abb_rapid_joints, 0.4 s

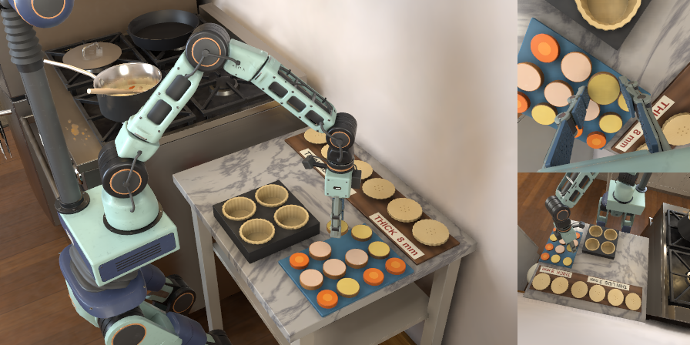R joints 16 35 -24 97 17 51 0, 463 -280 885, 1 0 -100, 72 69 0, 51. Torso joints 308. Base. Camera -293 -1140 1941, 41 67 -62, 83 -55 -4
MoveAbsJ [15.5,35.2,-23.5,97.2,17.4,50.9,0.0], vmax, fine, tool0;
g_MoveTo 51.4;
Set_torso [307.7];
Set_base [0.0,0.0,0.0];

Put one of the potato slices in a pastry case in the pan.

MoveAbsJ [8.6,25.8,-24.7,112.4,15.3,44.8,5.1], vmax, fine, tool0;
g_MoveTo 48.2;
Set_base [0.0,-0.1,0.0];
